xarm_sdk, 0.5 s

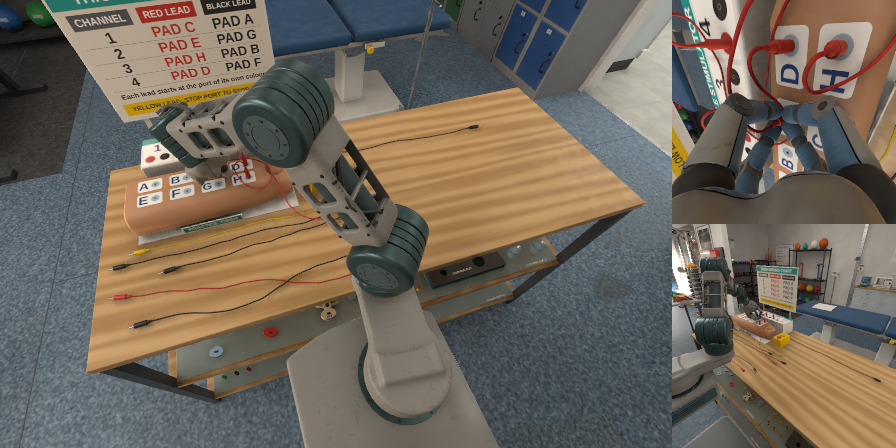R 657 262 936, 54 0 -84, -59 71 -38, 6, tips 0 -16 156, 10 0 154, 0 9 154, -15 0 157. Base. Head -18 56. Camera 5 140 1526, 54 -17 -83, -31 -95 0
arm.set_servo_cartesian([656.8, 261.7, 936.2, -155.8, 22.5, -130.6])
arm.set_gripper_position(30)
arm.move_thumb(0.0, -15.5, 156.4)
arm.move_index(10.1, 0.0, 154.2)
arm.move_middle(0.0, 9.2, 153.6)
arm.move_ring(-15.5, 0.0, 156.9)
base.move(0.0, 0.0, 0.0)
head.move(-18.1, 55.8)

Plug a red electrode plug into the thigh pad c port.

arm.set_servo_cartesian([656.5, 262.0, 926.9, -156.0, 21.9, -130.6])
arm.set_gripper_position(0)
arm.move_thumb(0.0, 1.2, 146.9)
arm.move_index(-9.4, 0.0, 141.6)
arm.move_middle(0.0, -8.5, 142.1)
arm.move_ring(10.1, 0.0, 141.2)
head.move(-18.0, 55.8)
